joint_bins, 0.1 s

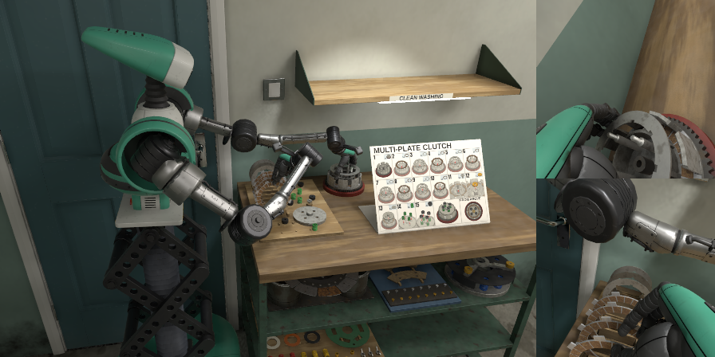R joints 50 17 -49 90 91 -80 -25, 386 85 150, -41 21 -89, 8 98 19, 3, tips 15 34 124, 16 59 125, 6 44 75, -10 40 66, -22 39 59. L joints 64 2 -21 35 -18 -72 53, 708 256 75, -1 15 -99, -76 -64 -8, 96, tips 16 19 119, 21 -113 120, 5 -109 124, -12 -106 122, -28 -104 102. Torso joints 314. Base. Camera 143 -1204 801, 15 88 -44, 99 -17 0

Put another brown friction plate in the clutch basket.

127 128 128 128 127 129 127 7 128 128 128 128 128 128 128 128 128 128 128 128 128 128 128 128 128 128 128 128 128 128 255 128 128 128 128 128 128 128 128 128 128 128 128 128 128 128 128 128 128 128
